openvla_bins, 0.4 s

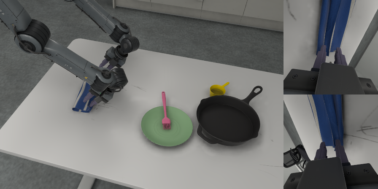R -235 29 1262, -66 46 60, 73 56 39, 25. L -192 -136 1431, -66 46 59, -74 -56 -39, 25. Base. Camera 952, 2 -71 -70

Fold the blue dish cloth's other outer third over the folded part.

126 114 114 119 166 88 68 125 114 115 120 166 89 68 128 128 128
